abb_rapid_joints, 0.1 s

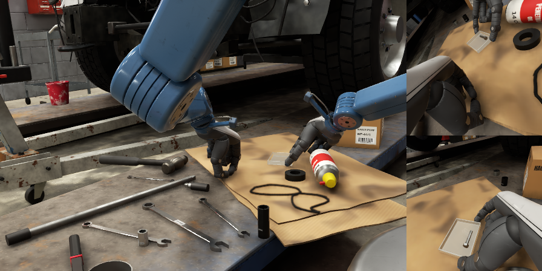R joints 44 -6 -70 38 0 -22 106, 857 220 29, 16 62 -77, 97 -24 0, 63, tips 22 9 176, 21 125 178, 9 61 101, -14 57 89, -30 56 80. L joints 14 35 -18 74 58 -46 -32, 724 431 8, 2 -1 -100, -89 45 -2, 0, tips 24 -50 155, 26 -79 157, 9 -62 105, -14 -57 94, -30 -56 85. Torso joints 26. Camera -429 388 426, 97 9 -24, 8 -100 -5
T_ROB_R: MoveAbsJ [43.8,-5.7,-70.1,37.5,0.1,-21.9,106.0], vmax, fine, tool0;
T_ROB_R: g_MoveTo 63.3;
T_ROB_R: Set_thumb [21.5,8.7,176.5];
T_ROB_R: Set_index [21.3,125.5,177.9];
T_ROB_R: Set_middle [8.6,61.1,100.6];
T_ROB_R: Set_ring [-13.7,56.7,89.4];
T_ROB_R: Set_little [-29.6,55.7,80.4];
T_ROB_L: MoveAbsJ [13.7,35.5,-17.6,73.6,57.7,-45.5,-31.9], vmax, fine, tool0;
T_ROB_L: g_MoveTo 0.0;
T_ROB_L: Set_thumb [24.2,-49.8,154.9];
T_ROB_L: Set_index [25.9,-79.3,157.3];
T_ROB_L: Set_middle [9.0,-61.5,104.8];
T_ROB_L: Set_ring [-14.0,-57.1,93.8];
T_ROB_L: Set_little [-30.4,-55.6,84.6];
Set_torso [26.0];

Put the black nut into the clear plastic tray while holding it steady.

T_ROB_R: g_MoveTo 48.3;
T_ROB_R: Set_thumb [21.6,15.4,176.5];
T_ROB_R: Set_index [21.4,119.7,178.0];
T_ROB_R: Set_middle [9.6,61.1,96.7];
T_ROB_R: Set_ring [-13.7,56.7,85.4];
T_ROB_R: Set_little [-28.7,56.3,77.5];
T_ROB_L: Set_thumb [24.3,-51.6,154.1];
T_ROB_L: Set_index [26.1,-75.5,154.8];
T_ROB_L: Set_middle [9.0,-61.5,99.8];
T_ROB_L: Set_ring [-14.0,-57.1,89.9];
T_ROB_L: Set_little [-29.6,-56.6,80.7];
